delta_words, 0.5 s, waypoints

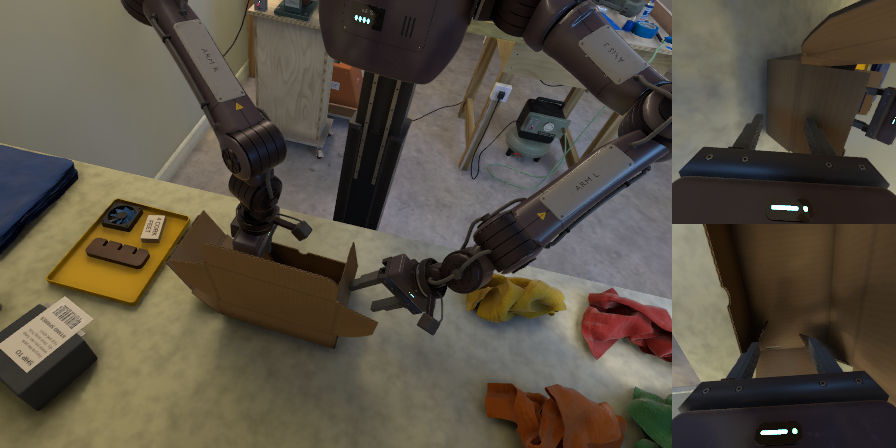R -76 659 477, -1 100 1, -26 1 -96, 70. L 138 652 412, -64 74 18, -71 -67 20, 59. Base. Camera 741, 9 74 67, 99 -12 0

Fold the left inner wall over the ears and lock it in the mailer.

R right 1 down 8 away 1 tipnear 1 close 1 L left 21 up 18 away 1 tipnear 1 ccw 2 tipright 1 B500500500
